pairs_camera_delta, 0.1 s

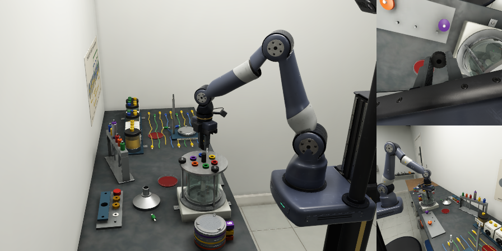R 64 86 1523, -1 92 39, 60 32 -73, 25. Base. Camera 1713, 0 -92 -39

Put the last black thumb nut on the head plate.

position x=+1 y=-10 z=-19 rotation rx=+0.1 ry=-19.3 rz=-8.3 grip=-6 | base forward=+0 left=+0 turn_left=+0.0
